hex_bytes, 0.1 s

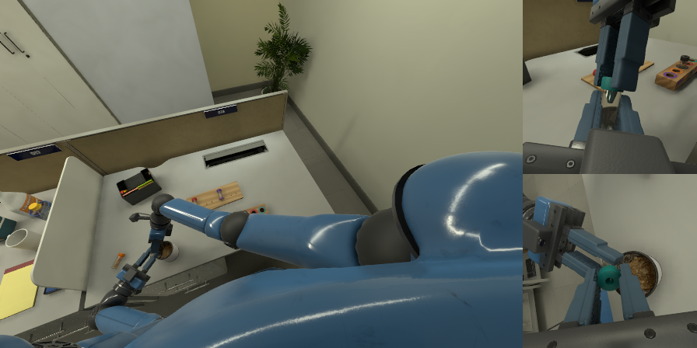R -429 768 170, -38 81 -45, -26 38 89, 26. L -443 794 152, 40 12 91, 89 18 -41, 21. Base. Camera 922, 0 83 56, 100 0 0

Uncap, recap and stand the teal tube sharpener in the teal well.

800800800800800800CF58008008008008008008C8800800800
